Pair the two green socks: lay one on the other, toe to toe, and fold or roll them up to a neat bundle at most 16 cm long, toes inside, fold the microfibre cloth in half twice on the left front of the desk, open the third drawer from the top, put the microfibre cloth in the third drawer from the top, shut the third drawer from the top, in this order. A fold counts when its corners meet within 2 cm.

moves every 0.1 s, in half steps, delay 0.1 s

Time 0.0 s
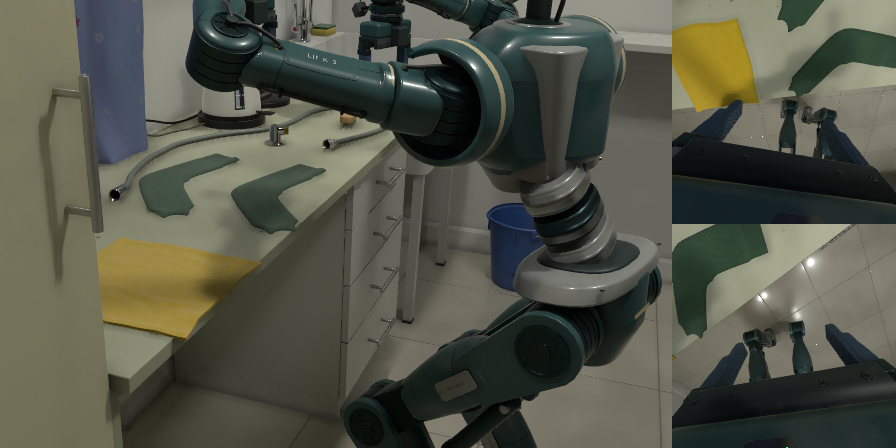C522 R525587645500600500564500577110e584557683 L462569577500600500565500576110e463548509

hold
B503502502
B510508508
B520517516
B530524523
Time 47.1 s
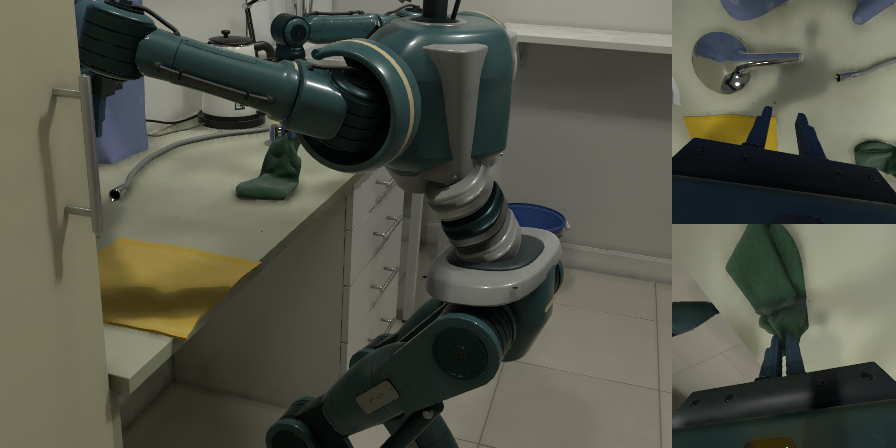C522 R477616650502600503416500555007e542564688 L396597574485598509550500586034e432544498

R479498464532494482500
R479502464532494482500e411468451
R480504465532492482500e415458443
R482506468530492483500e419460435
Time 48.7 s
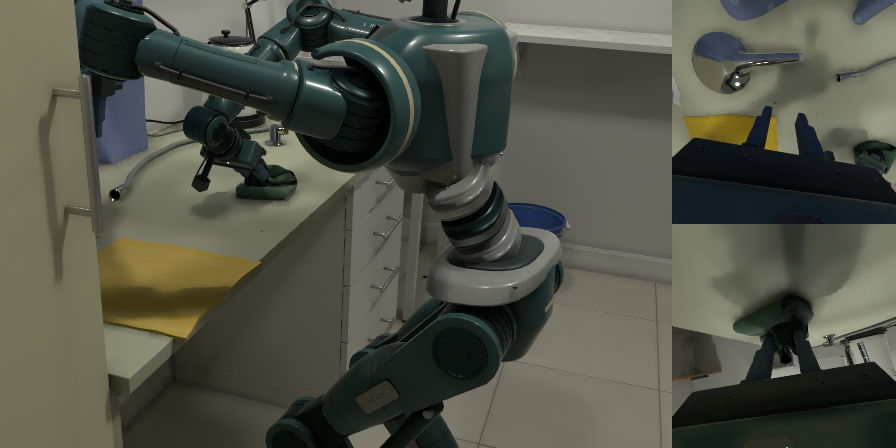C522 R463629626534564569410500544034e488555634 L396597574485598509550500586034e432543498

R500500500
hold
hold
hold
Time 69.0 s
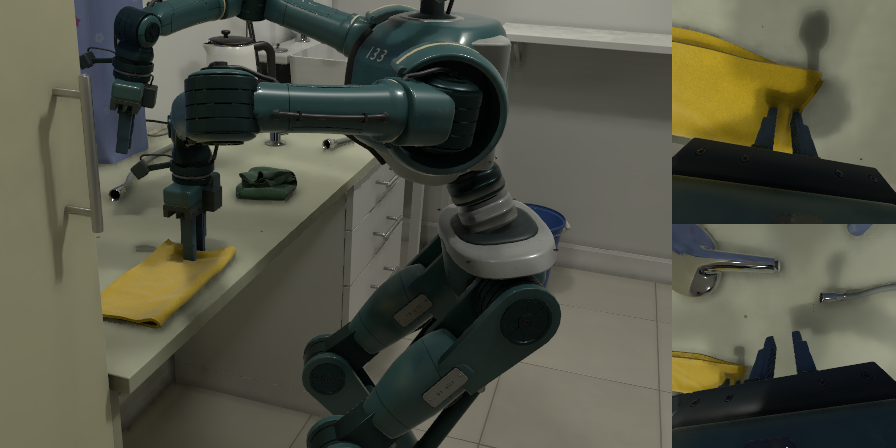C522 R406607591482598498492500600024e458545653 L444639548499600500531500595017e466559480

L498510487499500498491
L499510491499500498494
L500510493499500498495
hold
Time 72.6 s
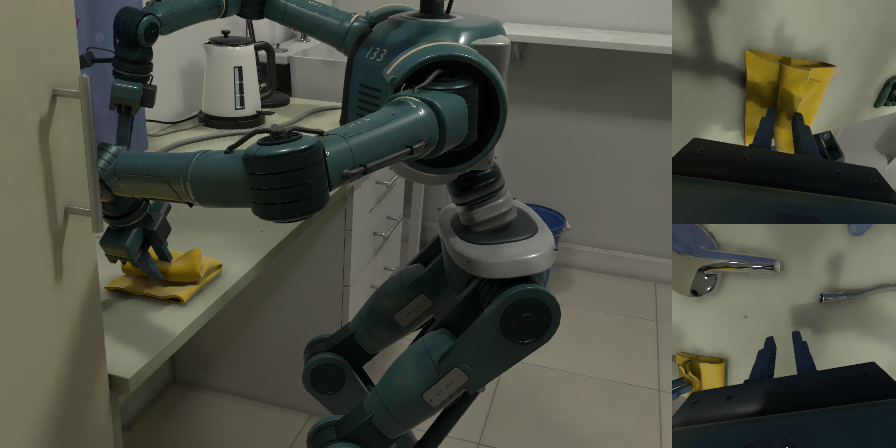C522 R406607591482598498492500600024e458544653 L436632522519585549530447579024e487571452

hold
hold
hold
L496494491486500505500
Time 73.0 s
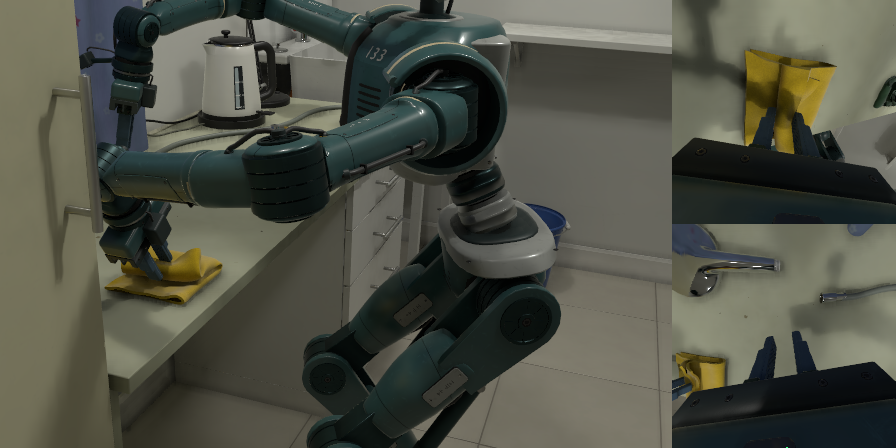C522 R406607591482598498492500600024e458544653 L436632522519585550530447579024e487571452

L493488480475500510500
L491482477469500512500
L491478477468500511514
L496458491473500510500
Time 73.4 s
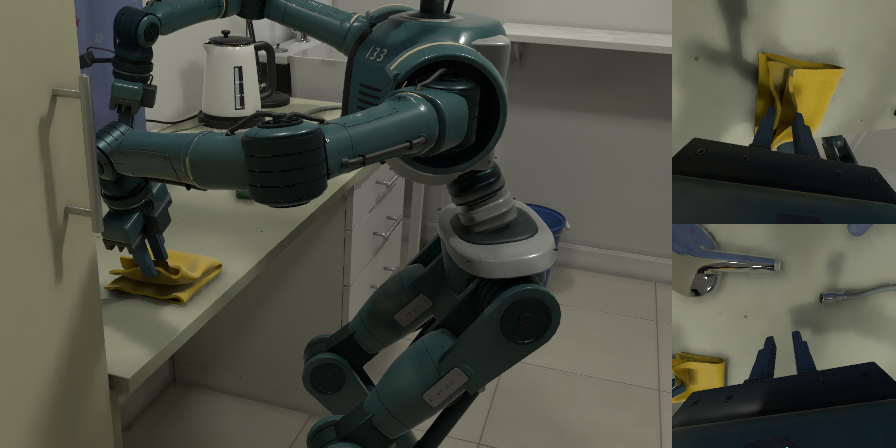C522 R406607591482598498492500600024e458544653 L435629518512593534533464587024e487567452

L502436506477500509527e491452511
L506420518480500507500e489448515
L508420524485500503500e487452519
L506448518
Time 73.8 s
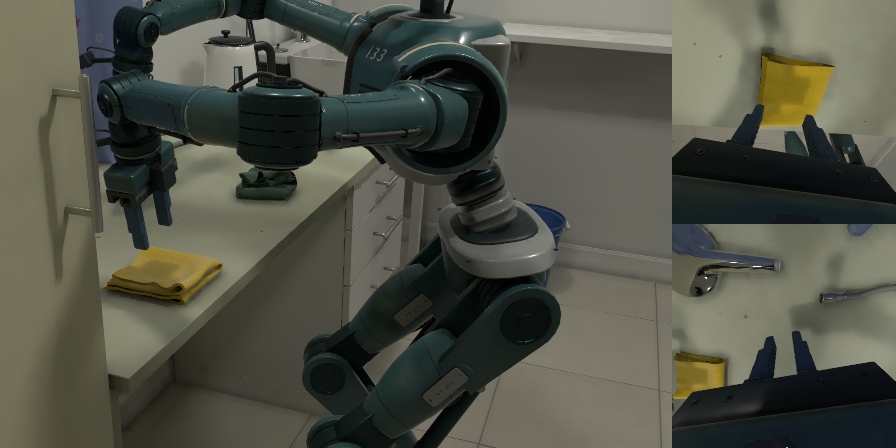C522 R406607591482598498492500600024e458544653 L435615520507598518535481592055e485557455

L503480508498500501500
hold
hold
R498500501506488505500 L490540490
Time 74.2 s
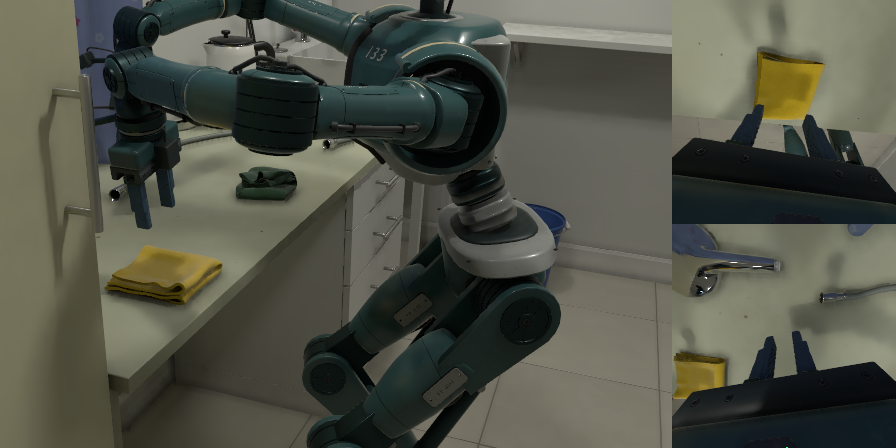C522 R406607591482598498492500600024e458544653 L436611521506598516535483592055e484554456

R498500501510474510503 L484580477
R497500500511468512500 L483596473
R496498501512470513500 L484586477
R496498501512470513500 L489566488
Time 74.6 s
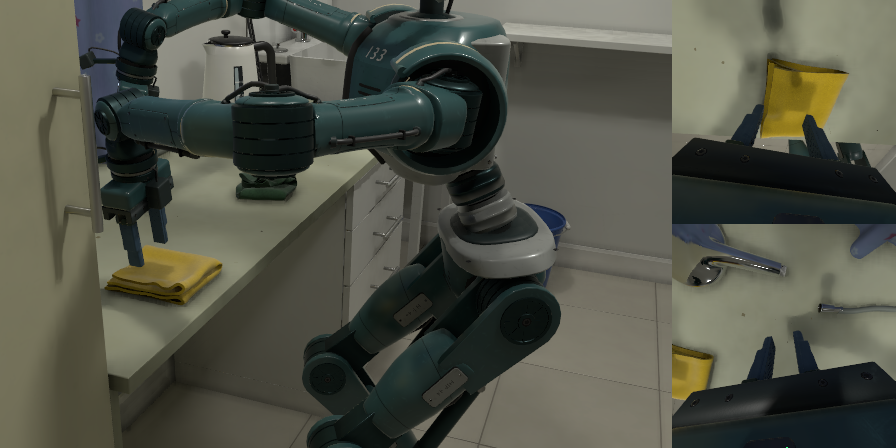C522 R405607591476597501474492596027e458544653 L433626517506598517535482592055e483560456

R497500500512470513500 L496550495
R497500502511470512500 L500540500e497512502
R496498501511468512503 L500536500e497510502
R496498501512468513500 L500522500e497506502
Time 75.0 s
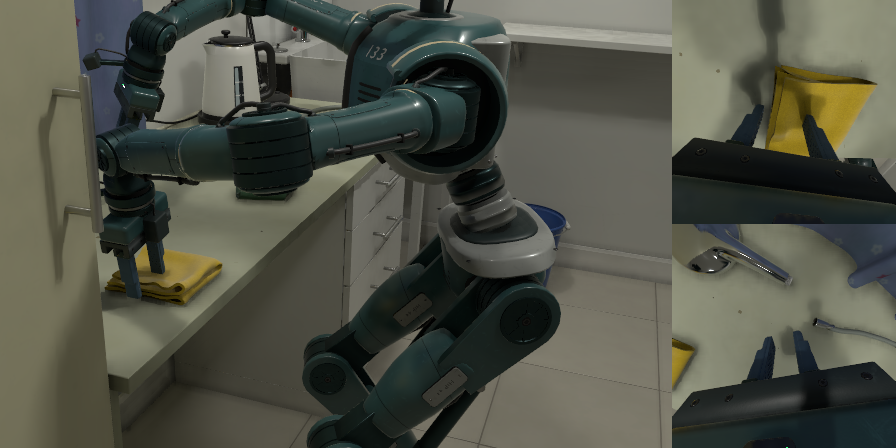C522 R404607592466594503455481587027e459543654 L432637516506598517535482592055e482565456

R497498500512470513500 L501508502500500500482e500504500
R497498500512470513500 L503502508e497500502
R496500501511470512500 L506502515499500498466e495498506
R496500501511470512500 L507504517
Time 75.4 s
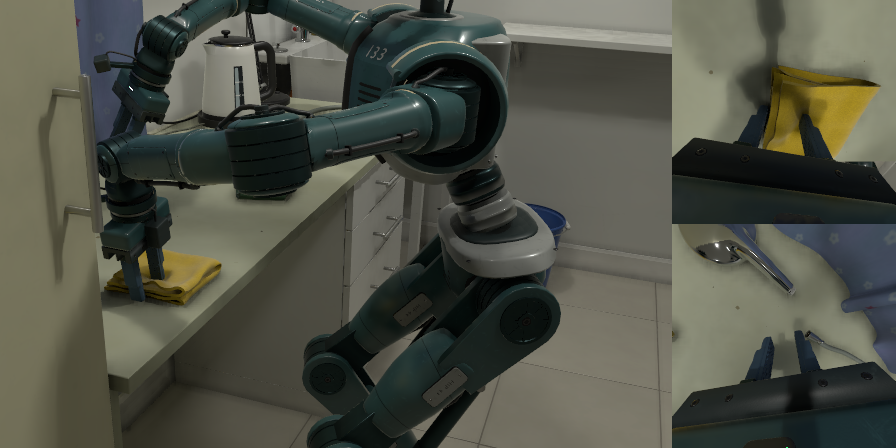C522 R404607592456590502439468573030e460542656 L432638518506598517535482592040e482566457

R496498498512470513500 L507504517498498501490
R498498497511468515500e507494510 L505504514498498501490
R496498498511470512500 L504506509499500498490
R497500500507482507500 L504506505499500498490
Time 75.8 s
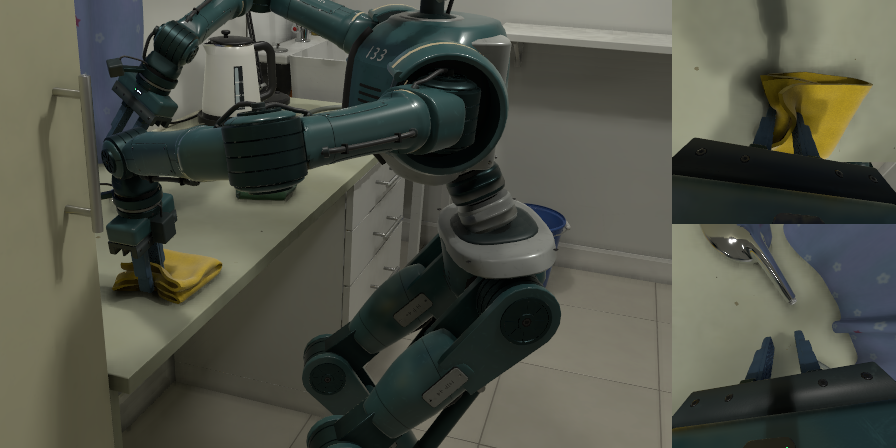C522 R403606591447585498428456554030e461541658 L433638521506598517534482592019e481565458

L502506499500500500492
L502506499500500500492
L500508500499500498492
R500500500 L500508500499500498494
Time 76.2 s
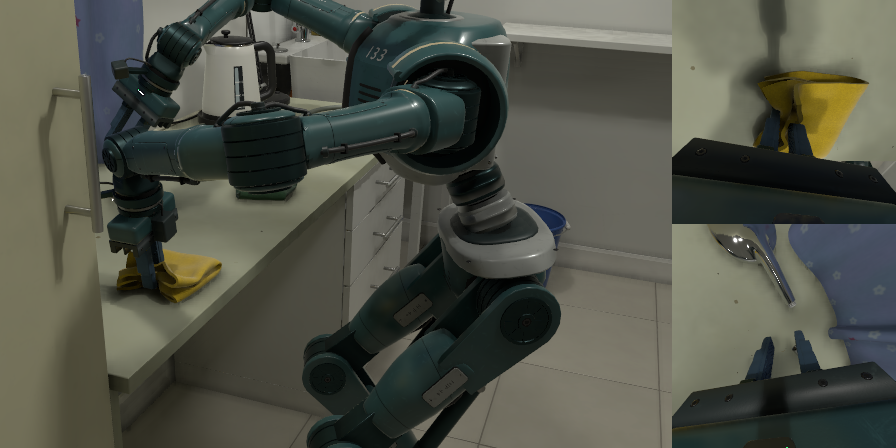C522 R403606591445584497426454549030e462541659 L434638521506598517534482592012e481565458

L502508499500500500494
L502508499498500501494
hold
hold
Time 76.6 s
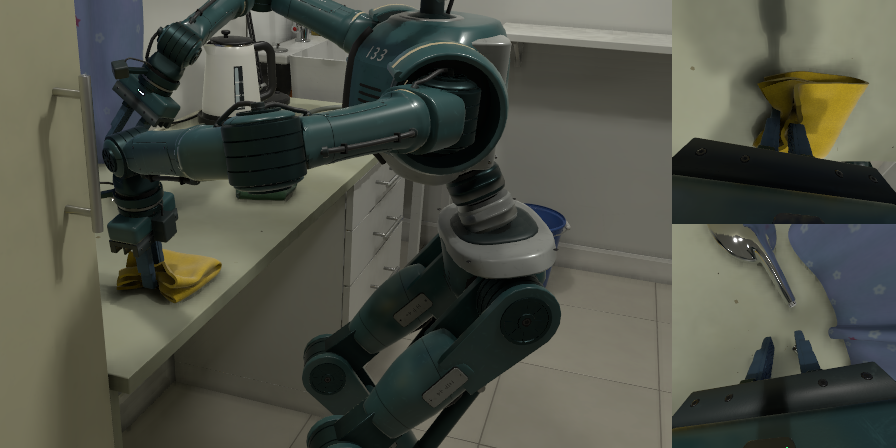C522 R403606591446584497426454550030e462541659 L434638521506598517535482592012e481565458

hold
R497500500502490503503 L504478505490500503500
R497500500506480508500 L507448513482500506500
R498500501510476510500 L507426517479500508500
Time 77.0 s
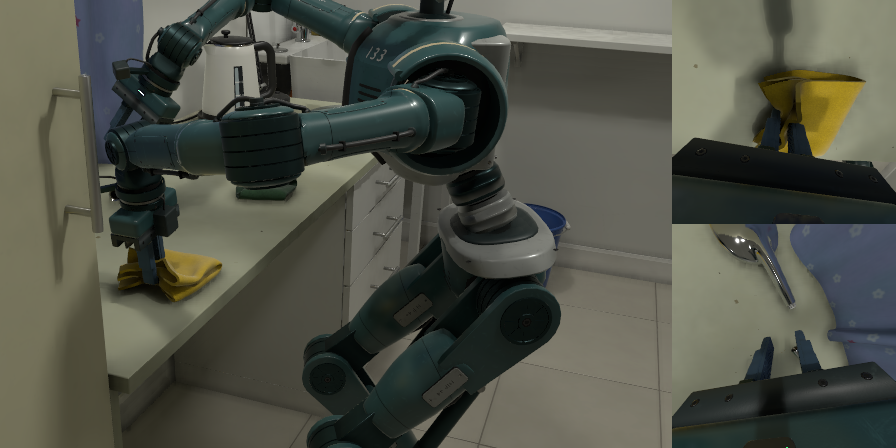C522 R403606591444583496425452545033e462541659 L434635522504599512535487593011e480564459

R499498498510476510500 L506416515482500506500
R498498497510476510500 L504406512488500504500e494442519
R499498498508476511500 L503404510494498502500
R499498498507476510500 L501412512496488501500
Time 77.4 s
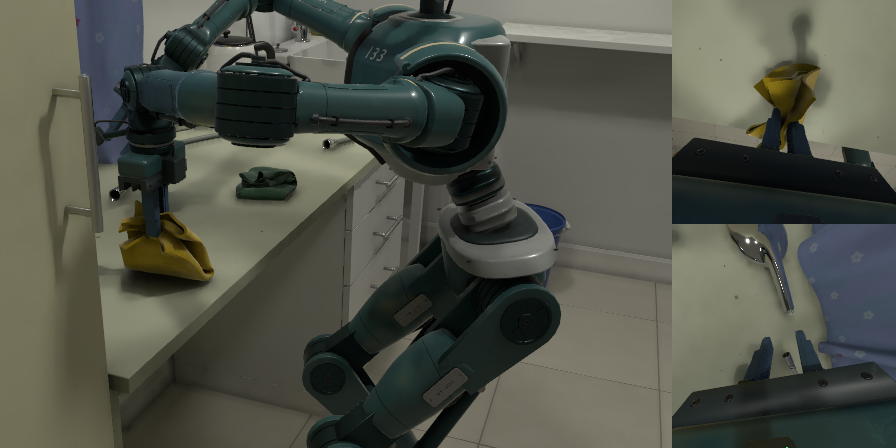C522 R402606591439579491423443528033e463541662 L435616525500600501535499594010e478554462

R499500498509476509503e507496510 L501430514499478498500
R499500498510476510500 L499456516500470500500
R499498496510476510500 L496474515500464500500
R499500498510476510500 L496484515500462500500
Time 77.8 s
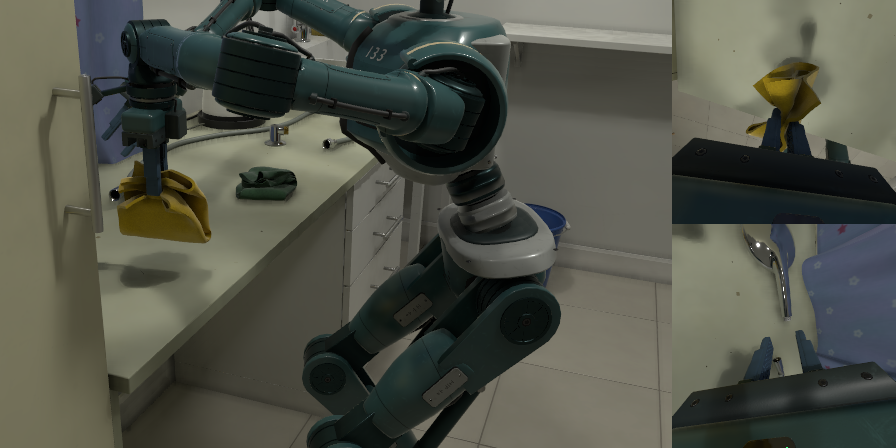C522 R402605590435575485424436510033e465541664 L435603528500600500518500598010e478546465

R499500498507476510500 L496488515500464500500
R500498497507476510500 L496492515501464502500
R500498497510476510500 L497494517503462500500
R499500498510476510500 L496496515502462499500
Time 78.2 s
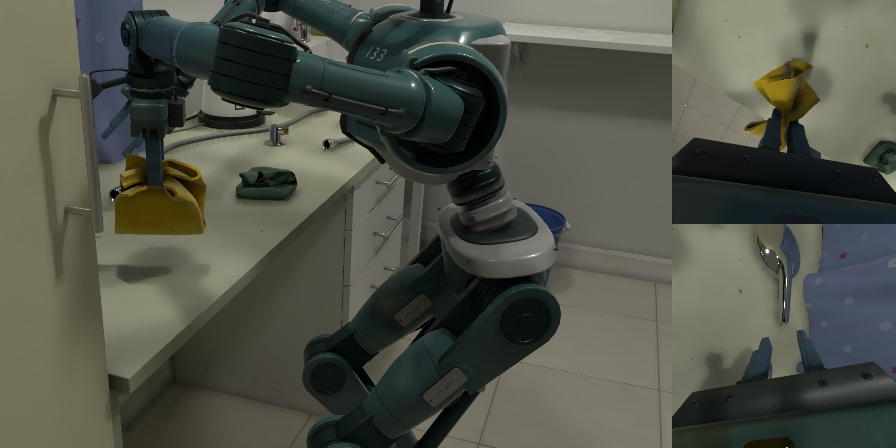C522 R402605590433571478429430493036e466542667 L434601531500600500491500600010e477544468

R500500497509476509500 L496496515500462500500
R500500497507476510500 L496496515500462500500e494486516
R500498497507478510503 L498496514500466500500
R499500498505486506500 L499498508501478502500
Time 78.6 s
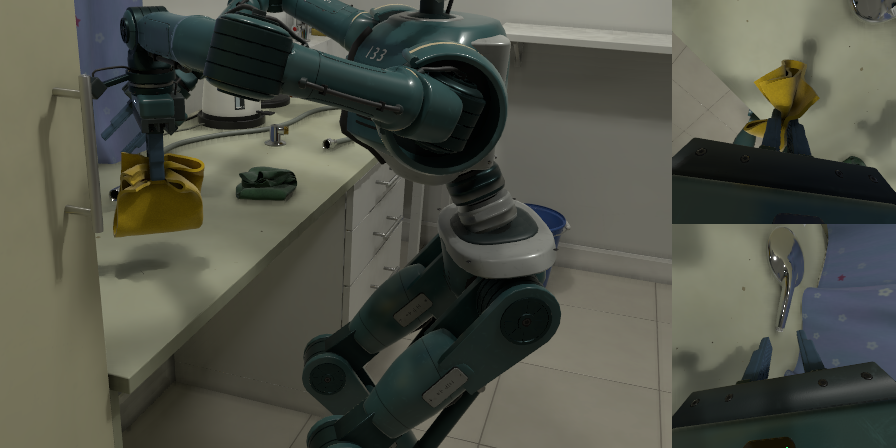C522 R402605589433568470437426476036e468542669 L434600535500600500464500593010e475542471

hold
R500500500 L500500500500498500500
hold
hold
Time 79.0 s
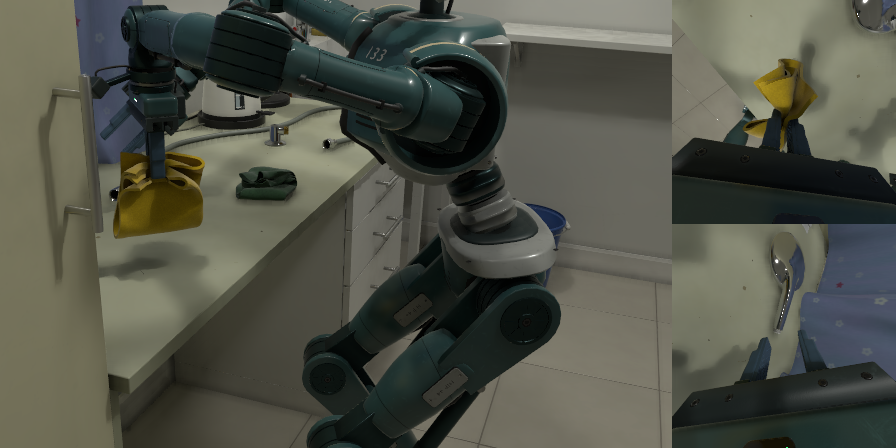C522 R402605589433567469439426472039e468542670 L434600535500600500458500591010e475541471

hold
hold
hold
hold
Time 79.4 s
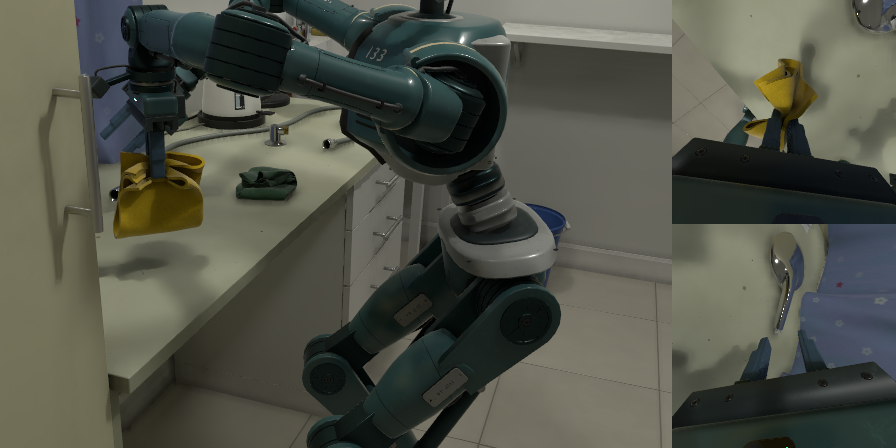C522 R402605589433567469439426472039e468542670 L434600535500600500458500591010e475541472

hold
hold
hold
hold
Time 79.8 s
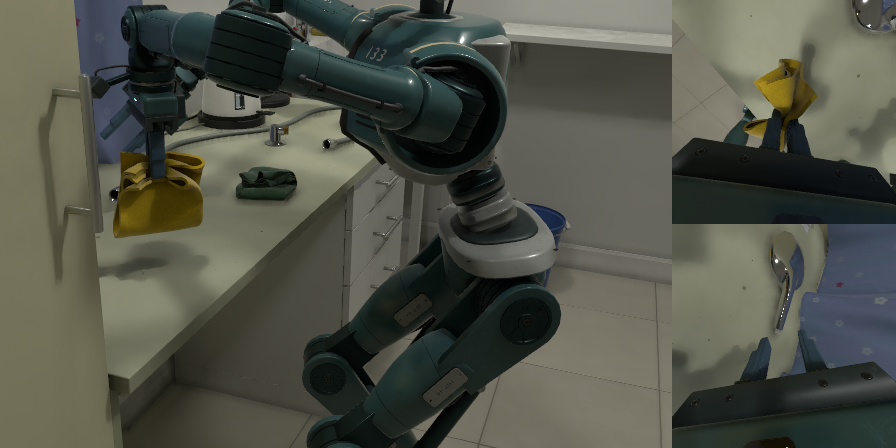C522 R402605589433567469439426472039e468542670 L434600535500600500458500591010e475541472

hold
hold
hold
hold
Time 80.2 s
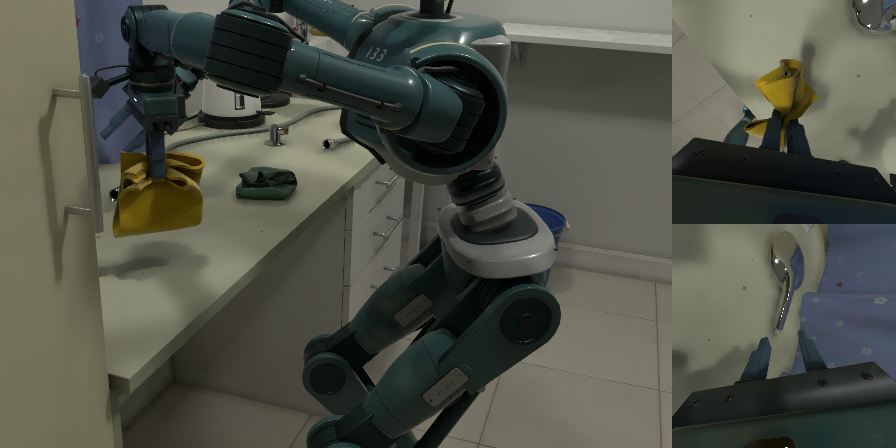C522 R402605589433567469439426472039e468542670 L434600535500600500458500591010e475541472

B499499499
B497497497
B494494493
B490491489
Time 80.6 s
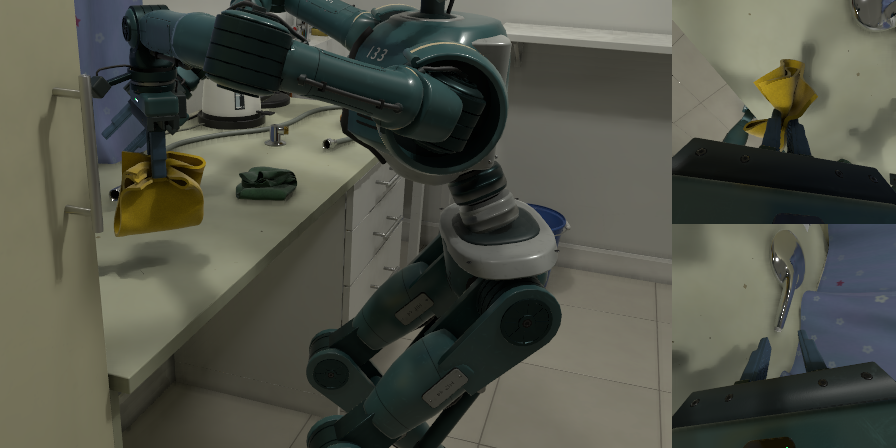C522 R403605591432567469439426473039e469542671 L434600537500600500459500591010e475541472

B486487485
B483484481
B479481477
B476478474
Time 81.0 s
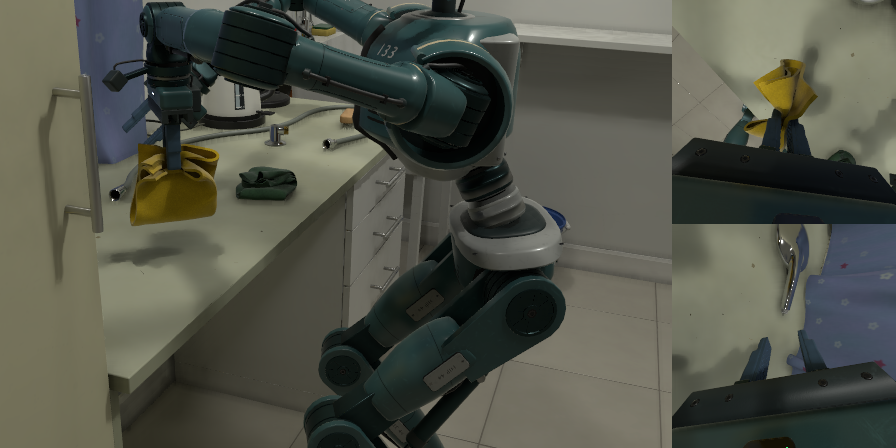C522 R410605604431567472438426476039e478542680 L438600548500600500463500593010e476541481

B472474470
B470472467
B467470464
B465469462
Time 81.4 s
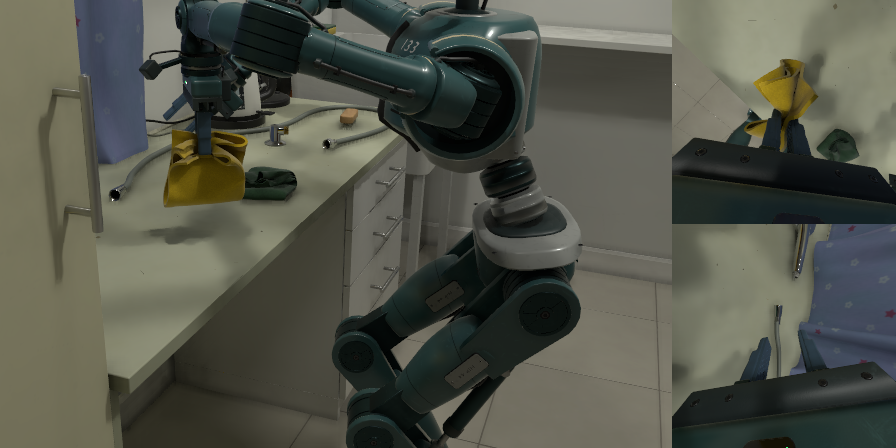C522 R425605628429567479436426481039e499542696 L448600570500600500471500596010e479541498

B463467460
L500500500500502500500 B461465458
L500500500 B459464456
B458463455
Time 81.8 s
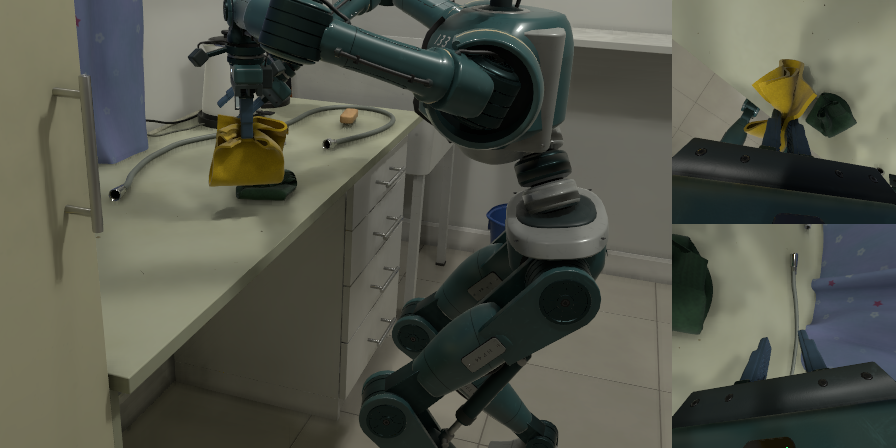C522 R448605657427567488434426489039e529542716 L464600597500600500484500599010e486541522

B458462454
B458462454
B457462454
B458462455
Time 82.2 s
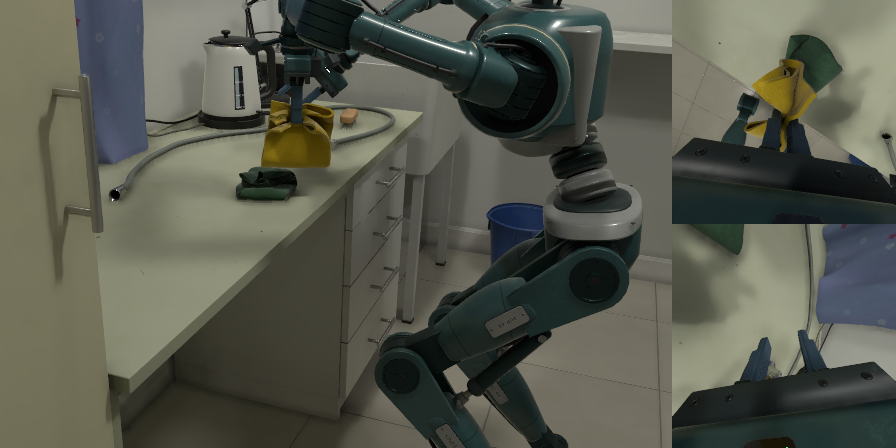C522 R478605687426567498433426499039e566542734 L486600625500600500497500600010e497541547

B458463455
B460464456
B461465458
B463467460
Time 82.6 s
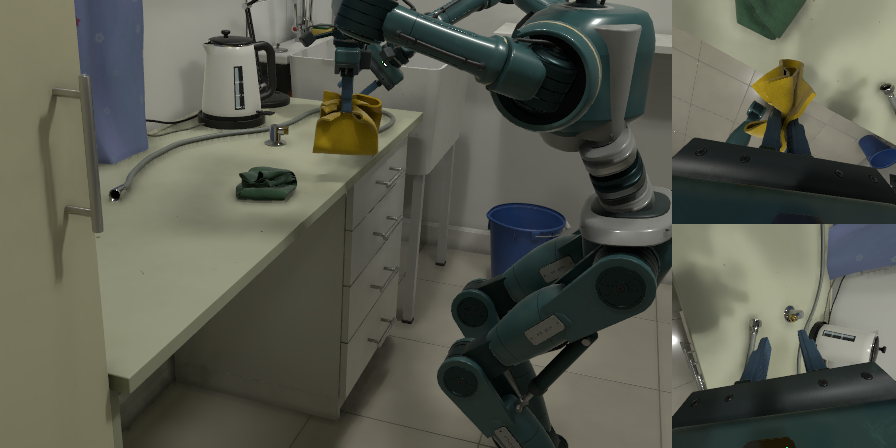C522 R511605711426567508434426507039e605542746 L510600649500600500511500599010e512541570

B465469462
B467470464
B470472468
B473475471
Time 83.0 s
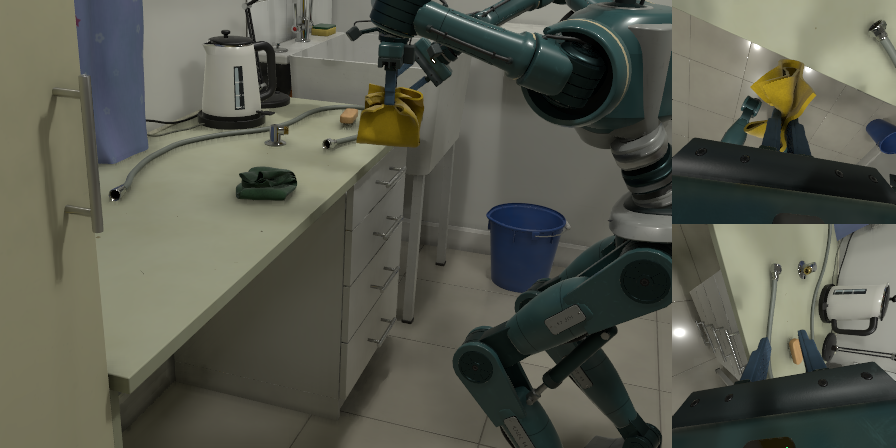C522 R541605728427567516435426515039e639542752 L533600666500600500521500598009e526541589

B476478474
B479481477
B483484481
B487487485
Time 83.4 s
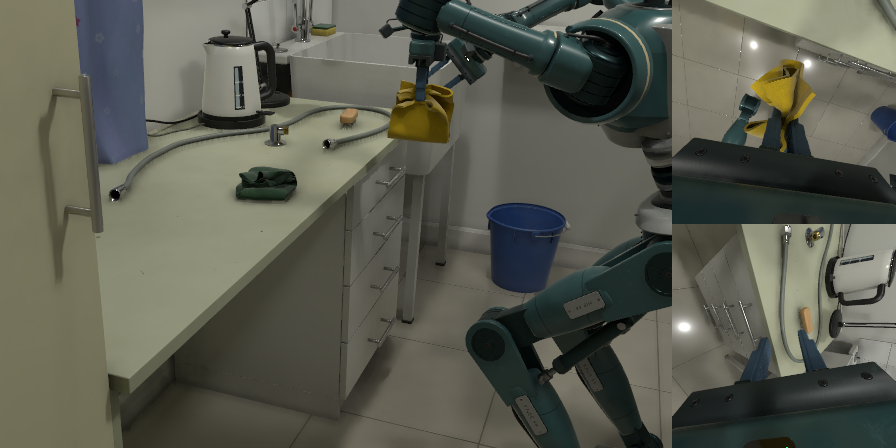C522 R562605737429567521436426519039e663542755 L550600676500600500529500596009e538541600

B490491489
B494494493
hold
hold
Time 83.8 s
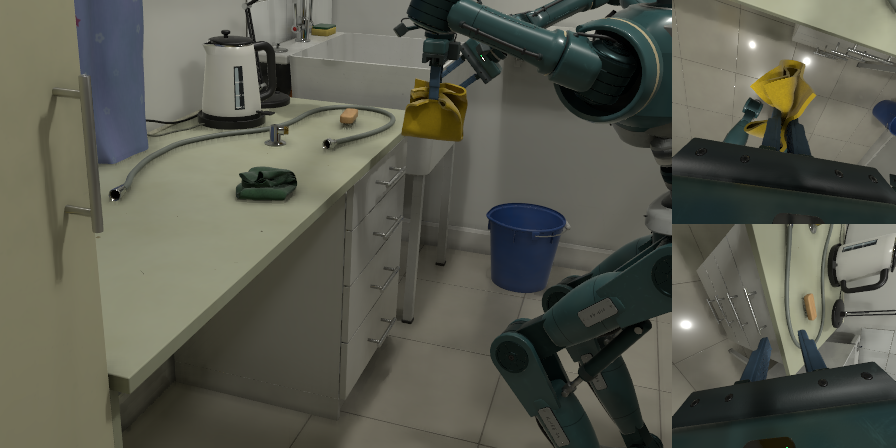C522 R570605741429567523437426521039e674542755 L556600680500600500531500595009e543541605

hold
hold
hold
hold
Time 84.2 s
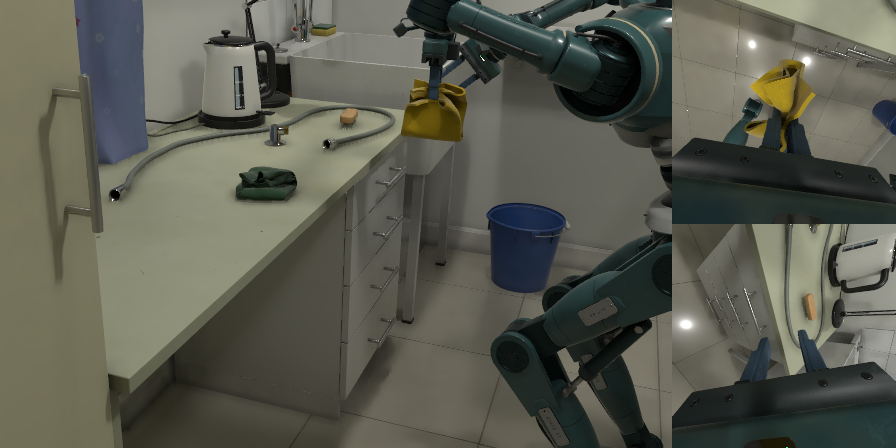C522 R570605741429567523437426521039e674542755 L556600680500600500531500595009e543541605

hold
hold
R500504500 L500504500
R500514500e500514500 L500514500e500514500
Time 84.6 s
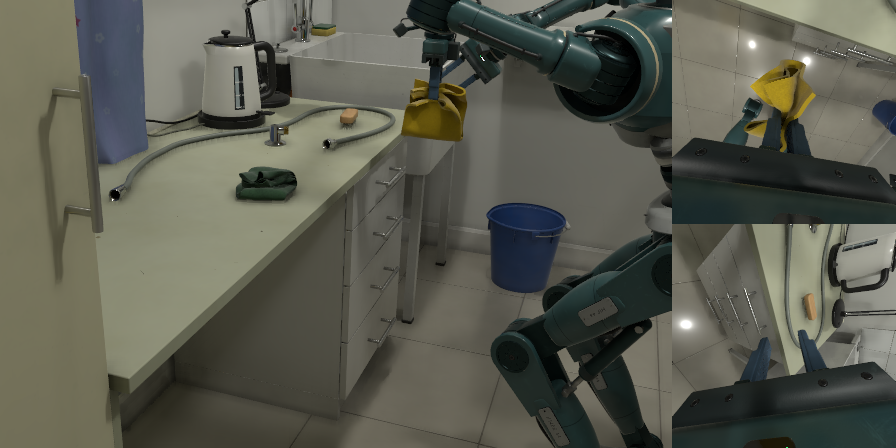C522 R570605741429567523437426521039e674542755 L556600680500600500531500595009e543541605

R500524500e500524500 L500524500e500524500
R500532500e500534500 L500532500e500534500
R500538500e500538500 L500538500e500538500
R500550500e498546501 L500548500e500546500
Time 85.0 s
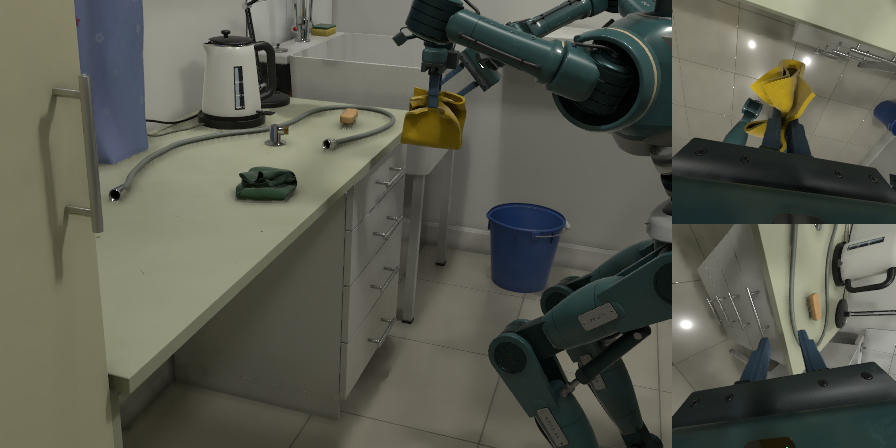C522 R570611741429567523437426521039e674547755 L556606680500600500531500595009e543546605

R500554500e498550501 L500552500e498548501
R500546500e498546501 L500546500e500544500
R500542500e500542500 L500544500e500542500
R500542500e500542500 L500542500e500544500
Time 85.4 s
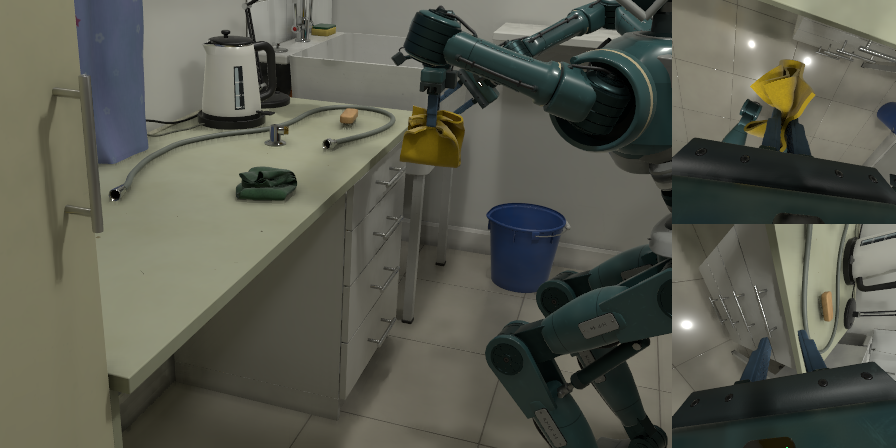C522 R570621741429567523437426521039e673557755 L556616680500600500531500595009e543556605

R500544500e500544500 L500544500e500544500
R500544500e500544500 L500542500e500544500
R500542500e500542500 L500540500e500542500
R500540500e500540500 L500538500e500540500
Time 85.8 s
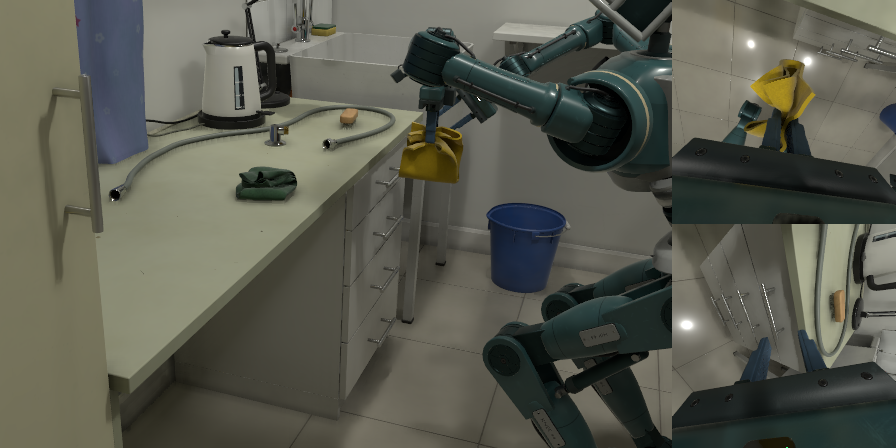C522 R570631741429567523437426521039e673566755 L556626680500600500531500595009e543565605

R500540500e500540500 L500540500e500540500
R500540500e500540500 L500540500e500540500
R500540500e500540500 L500540500e500540500
R500538500e500538500 L500538500e500540500
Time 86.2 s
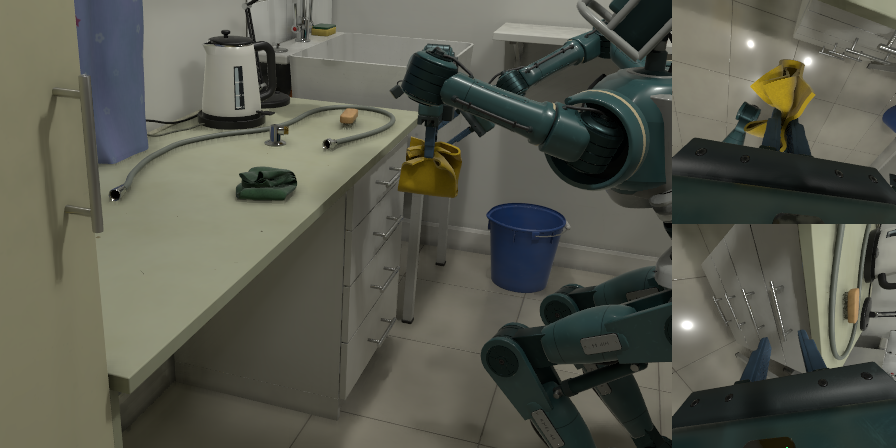C522 R570639741429567523437426521039e673575755 L556634680500600500531500595009e543574605

R500538500e502538499 L500538500e500538500
R500538500e502540499 L500540500e500540500
R500542500e500542500 L500542500e500542500
R500542500e500542500 L500542500e500542500
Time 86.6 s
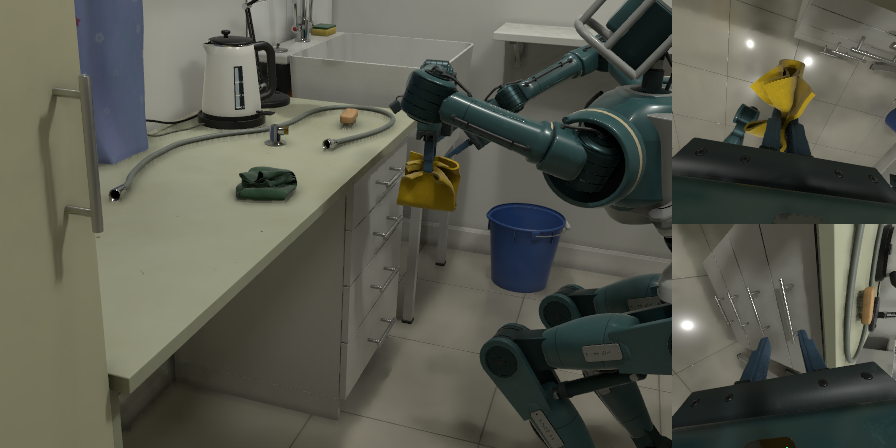C522 R570648741429567523437426521039e673583755 L556643680500600500531500595009e543582605

R500544500e500544500 L500542500e500544500
R500544500e500544500 L500542500e500544500
R500542500e500542500 L500542500e500544500
R500544500e500544500 L500544500e500544500
